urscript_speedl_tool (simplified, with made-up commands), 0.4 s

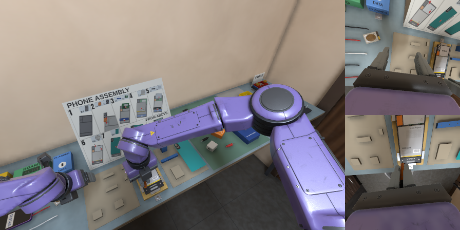R -100 554 280, 0 100 0, 83 0 56, 11. L -309 541 261, -8 87 48, 89 -15 43, 70. Base. Camera 1450, 0 66 75, 100 0 0

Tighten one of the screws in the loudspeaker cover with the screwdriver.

right: speedl(in_tool([-0.003, -0.005, 0.000, 0.00, -0.01, -2.03]), a=5)
right: rq_move(255)
left: speedl(in_tool([0.000, 0.000, 0.000, 0.00, 0.00, 0.00]), a=5)
left: rq_move(66)
set_base([0.000, 0.000, 0.000])
